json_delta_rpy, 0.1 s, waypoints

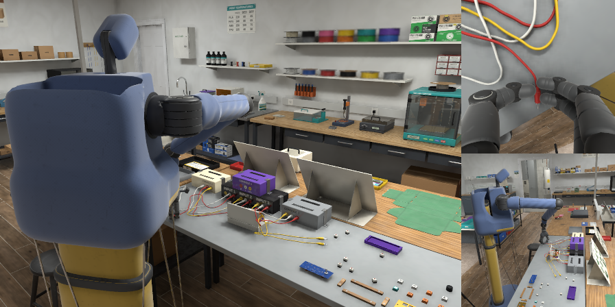R 567 7 4, 0 0 -100, -94 -35 0, 3, tips 0 -15 158, 15 6 160, -15 14 160. Base. Camera -1071 -642 890, 93 19 -30, 20 -98 -1

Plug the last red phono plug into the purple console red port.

{"arm": {"position": {"x": -0.1, "y": 0.1, "z": 4.6}, "grip": 0.00, "thumb": {"thumb_x": 0.0, "thumb_y": 2.4, "thumb_z": -0.9}, "index": {"index_x": 0.0, "index_y": -1.4, "index_z": -0.7}, "middle": {"middle_x": 0.0, "middle_y": -1.4, "middle_z": -0.7}}}
